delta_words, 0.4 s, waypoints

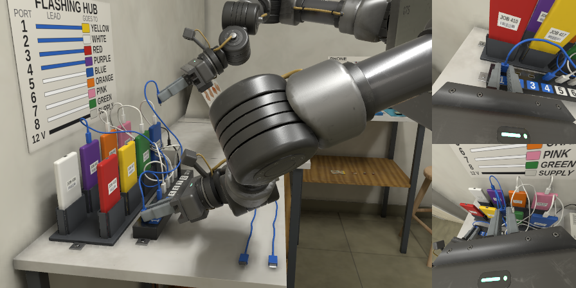R -125 140 905, -82 54 -20, -23 0 97, 11. L -136 348 711, -91 40 14, 16 0 99, 15. Base. Camera 394, 0 28 96, 100 0 0

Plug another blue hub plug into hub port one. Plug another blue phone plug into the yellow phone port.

R left 1 down 1 away 1 tipaway 0 close 11 L down 2 tipright 2 close 15 B500500500
